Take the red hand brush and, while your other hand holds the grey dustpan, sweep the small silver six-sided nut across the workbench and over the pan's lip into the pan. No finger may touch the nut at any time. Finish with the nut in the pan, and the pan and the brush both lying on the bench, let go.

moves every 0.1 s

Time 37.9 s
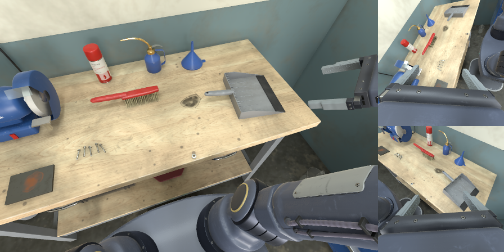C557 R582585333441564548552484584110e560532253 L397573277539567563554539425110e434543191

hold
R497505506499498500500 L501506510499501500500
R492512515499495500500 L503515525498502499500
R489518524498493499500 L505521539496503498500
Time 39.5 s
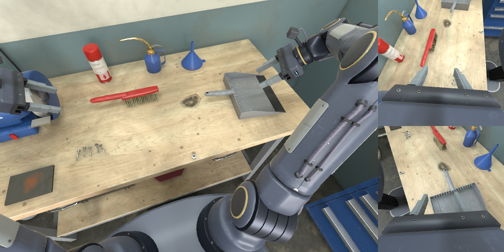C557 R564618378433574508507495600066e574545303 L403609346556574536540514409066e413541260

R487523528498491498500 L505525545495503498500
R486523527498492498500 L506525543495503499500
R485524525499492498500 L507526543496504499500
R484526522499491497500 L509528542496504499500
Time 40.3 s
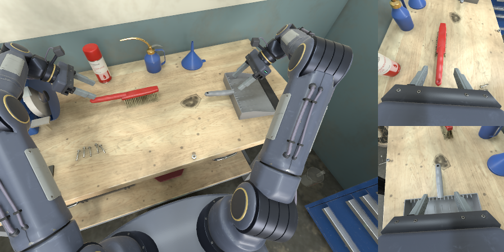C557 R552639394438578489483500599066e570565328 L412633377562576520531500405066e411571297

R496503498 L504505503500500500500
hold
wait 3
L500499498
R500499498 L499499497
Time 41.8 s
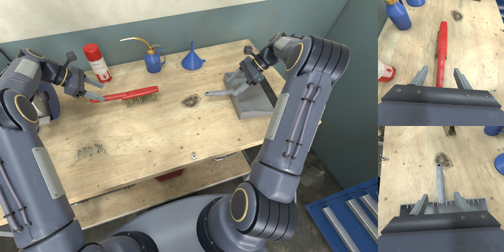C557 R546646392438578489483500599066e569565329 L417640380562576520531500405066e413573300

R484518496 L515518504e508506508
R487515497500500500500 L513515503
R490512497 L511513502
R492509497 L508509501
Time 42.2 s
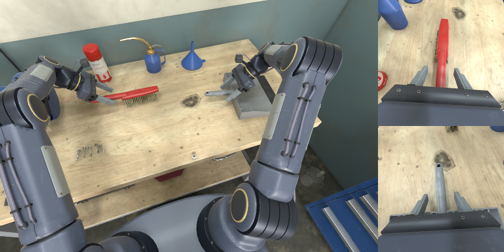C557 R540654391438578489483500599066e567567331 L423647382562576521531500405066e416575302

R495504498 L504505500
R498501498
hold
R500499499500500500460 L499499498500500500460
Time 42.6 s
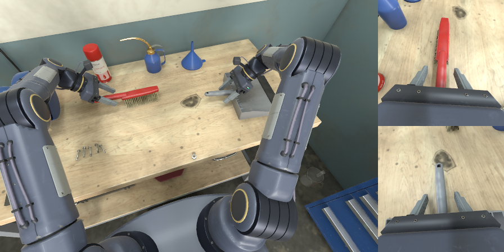C557 R539655390438578489483500599066e567567331 L424649382562576521531500405066e416575303

R500499499500500500460 L499499498500500500460
R500499499500500500460 L500499499500500500460
L500499499500500500460
R500499499500500500460 L500499499500500500460
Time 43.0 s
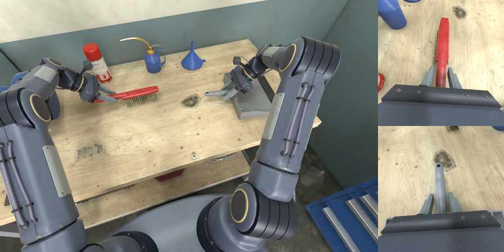C557 R539655391438578489483500599029e567567331 L424649382562576520531500405027e416575303

R500499499500500500464 L500499498500500500467
hold
hold
hold
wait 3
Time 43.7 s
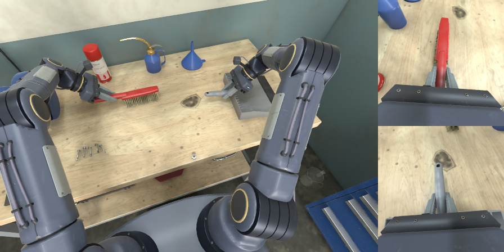C557 R540655391438578489483500599022e567567331 L424649382562576520531500405022e416575303

R497481499500502503500 L498487493
R494464501499506505500 L497476486500501500500
R492464503500511503500 L496474474501502499500
R488475505500515501500 L493481463501502499500
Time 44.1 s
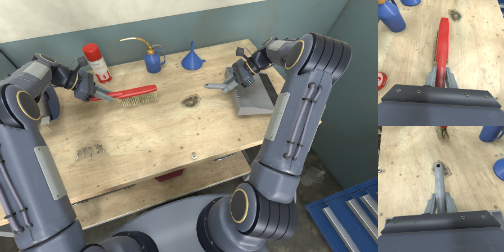C557 R537644391433574494492500600022e567562327 L423642376562576520530500405022e416568297

R486487506500517499500 L492489458500502499500
R487495506501518498500 L493495457500503499500
R487498506501518499500 L494499457500503499500
R487499507500518499500 L495499455500503499500
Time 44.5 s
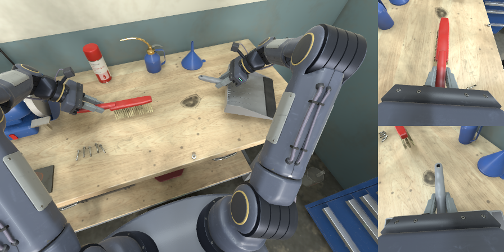C557 R531641395434574513519500598022e566555321 L420639358562576517526501403022e414556286

R487499507500518499500 L497499455500503499500
R487499506500518499500 L500498455500504499500
R488498506500518499500 L504498455500504499500
R488498506500518499500 L508499457500504499500
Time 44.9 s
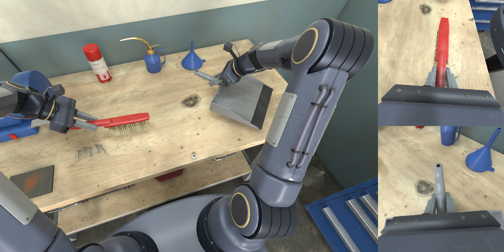C557 R526641398440574530545500589022e563551318 L420639339563576514521501402022e413548275

R488499506500518499500 L513499458500504499500e505486478
R487499505500518499500 L518498460500504499500
R488499505500517499500 L525498465500504499500
R488498506500518499500 L530499467500504499500
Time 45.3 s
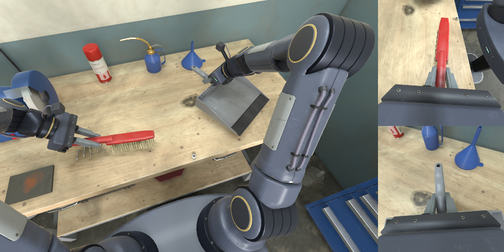C557 R520641402450574545568500574022e558547315 L428639323564576511516501401022e415541264

R488499506500518499500 L535499472500504499500
R488499505500517499500 L536498478500504499500
R488499506499518500500 L539498482499504499500
R488500505499518500500 L541498484499503499500
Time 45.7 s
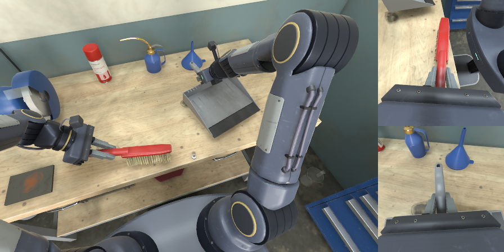C557 R515641405465574557585500552022e549545314 L444639313564576507510500400022e418537256

R488500505499518499500 L542499487500503499500
R488499505500518499500 L541498489501503499500
R488499506500518499500 L541498491500503499500
R488501505500518499500 L542499491500503499500
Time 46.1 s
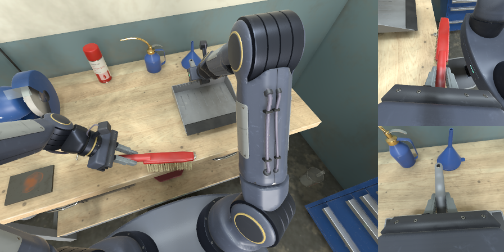C557 R510642408482574564596500527022e527545312 L462639308564577504506500400022e422536254

R487508505500517500500 L541503493500503498500
R489516505500516500500 L537507494500503498500
R493524503499512499500 L528511496500502499500
R496524501499506500500 L516512497
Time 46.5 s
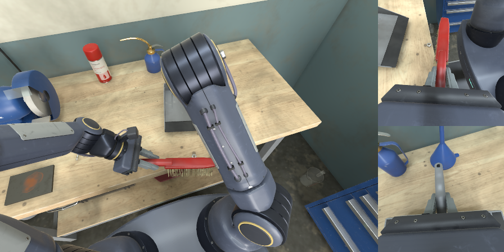C557 R505648410498574567600500504022e502555310 L478643305565576501502500400022e426536259

R499516499 L508508498
R501505498499500500500
hold
hold
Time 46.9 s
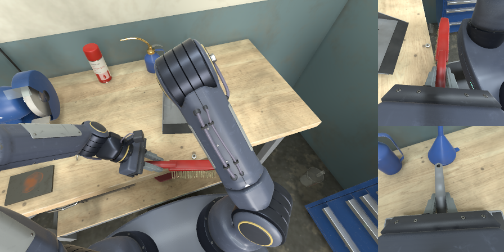C557 R504652410499575566600500502022e501557312 L480645305565576501502500400022e426537261

hold
hold
R501499500
L501498500
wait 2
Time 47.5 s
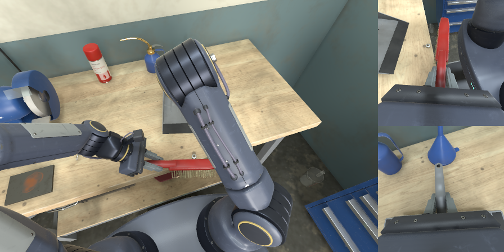C557 R504653411499575566600500502022e501557312 L480645305565576501502500400022e426537261

L501499499
hold
L501502503500500498500
L500508510
L500510517
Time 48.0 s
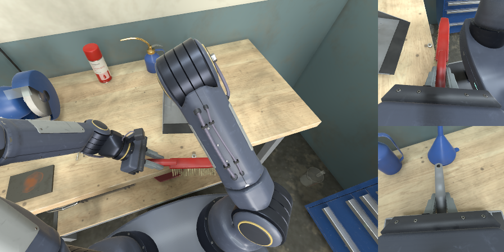C557 R504653411499575566600500502022e501557312 L480647309566575501502500400022e426538265

L500507523
R501499499 L500502528
L499500531501500500500
L498499533
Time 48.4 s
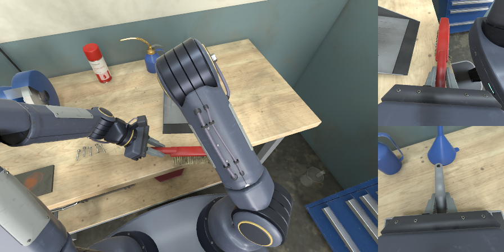C557 R505653411499575566600500502022e501557312 L480649321566576501501500400022e428542274

L498499534
L499499532
L500499531
L500499528
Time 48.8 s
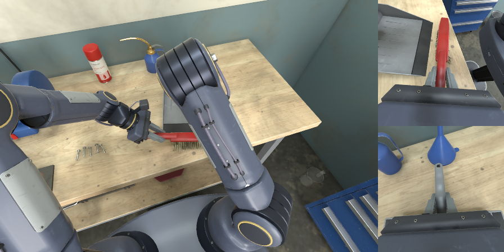C557 R505653411499575566600500502022e502557312 L479649336565576501501500400022e431546282

L499499527
L499499526
L499499525
L499498525
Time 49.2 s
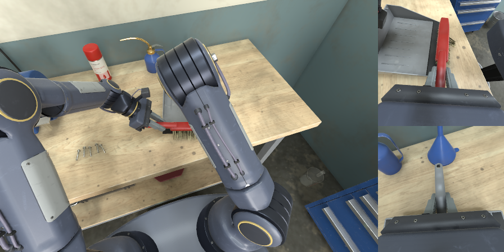C557 R505653411499575567600500502022e502557312 L479648347566575500501500400022e433551288

L499498526
L499499527
L499499525
L499498520
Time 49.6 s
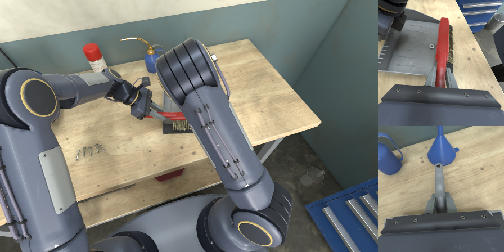C557 R505653411499575566600500502022e502557312 L478648358567574500501500400022e434556295

L499497513
L499492501
L501483486e504486488
L502481471e501479479
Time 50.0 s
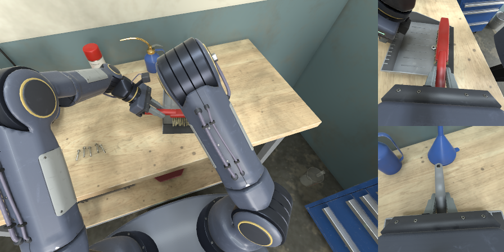C557 R505653410499575567600500502022e502557312 L478643357565576502502501400022e436554293

L502489458e494477474
L501496451e491479472
L501498449e490481472
L501502456e491487478
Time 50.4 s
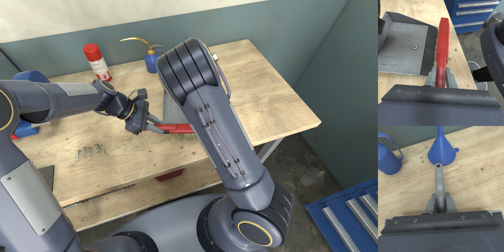C557 R505653411499575567600500502022e502557313 L478642336565576502502501400022e433544280

L501507466e493494487
L501508479e495499495
L501504490
hold
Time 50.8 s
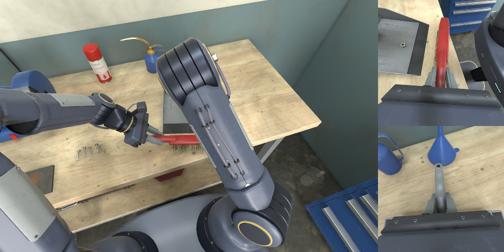C557 R504653411499575567600500502022e502557312 L479645329565576501502501400022e431542276

L500498499
hold
hold
R500502498498501500500 L501503499
R500504498496501500500 L501507499
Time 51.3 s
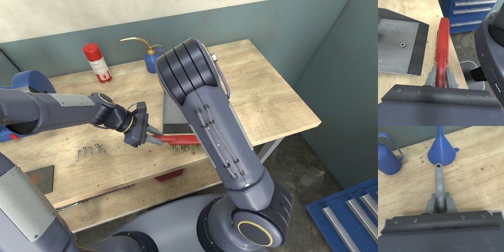C557 R504653411499575566600500502022e501558312 L479646329565576502502501400022e431543277

L500508499
R501500498 L500506499
L500503499
L500500499500500499500
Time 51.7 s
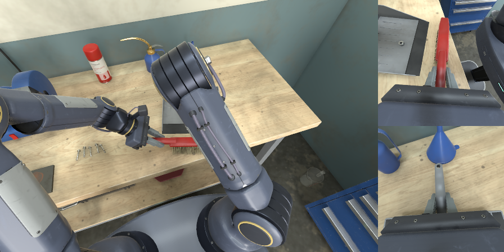C557 R505654410499576565600500501022e499559312 L479649329565576501501501400022e431544279

hold
hold
R500499499499500500540 L501499499500500500540
R500499499499500500540 L501499499500500500540
R501499499499500500540 L500499499500500500540
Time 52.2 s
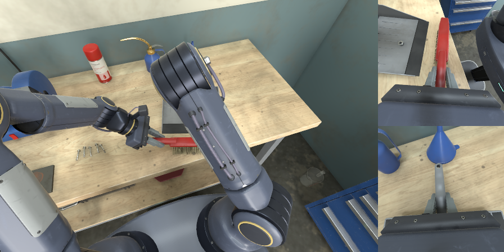C557 R504654411499576564600500501022e499559312 L479649329565576501501500400025e431544279

R501499498500500500540 L500499499500500499540
R501500498500499500536
L500500499500500500500
hold
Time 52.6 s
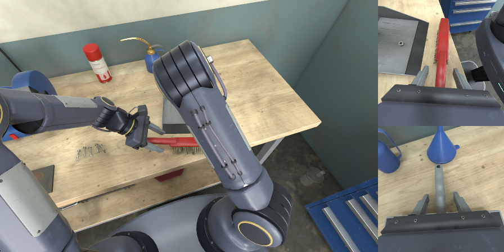C557 R505654410499576564600500502062e500559313 L479649329566576501501500400066e431544279

R500499499
hold
hold
R501492494 L495492499
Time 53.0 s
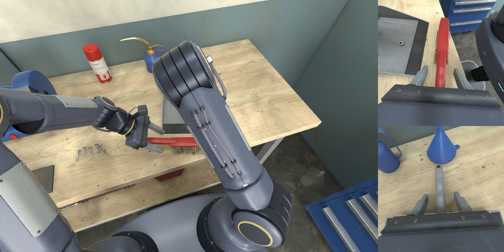C557 R505654410499577564600500502066e500559313 L479649329565576501501500400065e431544279

R501480484 L485479499
R500468476500500500505 L477468498500500500505
R500461473 L475462498
R501458475500501500539 L476459499500500500539
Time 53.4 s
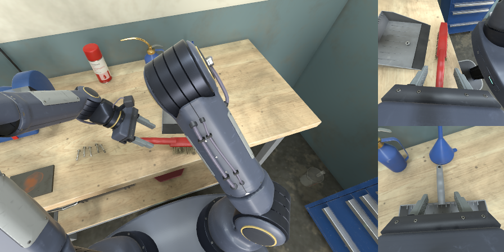C557 R505642402499577564600500502066e499551301 L470637329565576501502500400065e428540270

R501456478e487491460 L478456499
R501460482500500500539e488495467 L483460499500500500540
R501467488e493496477 L489468499500500500532
R501478493e497498486 L495478500
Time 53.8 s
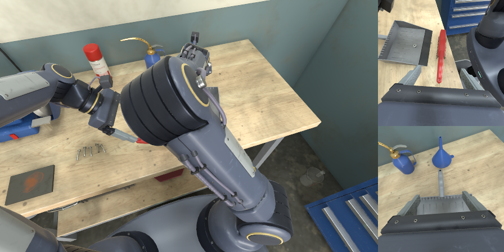C557 R505625394499577564600500502110e495548286 L462620329565576501502500400107e426536260

R501490497e499500495 L499490499
hold
hold
hold
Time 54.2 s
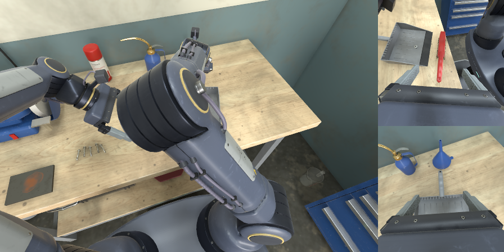C557 R505623394499577564600500502110e495547285 L461617329565576501502500400110e426536259

hold
hold
hold
hold
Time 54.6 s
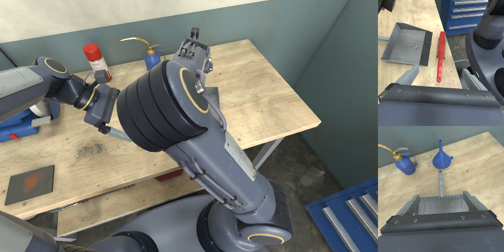C557 R505623394499577564600500502110e495547285 L462618329565576501502500400110e426536259

hold
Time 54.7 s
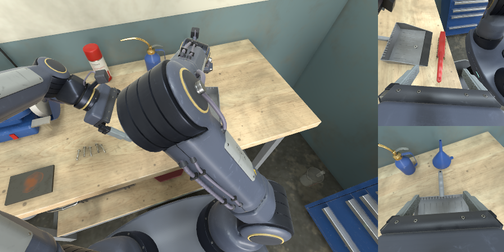C557 R505623394499577564600500502110e495547285 L462618329565576501502500400110e426536259

hold
hold
hold
hold
hold
hold
hold
L501500499
hold
hold
hold
L501499499
done
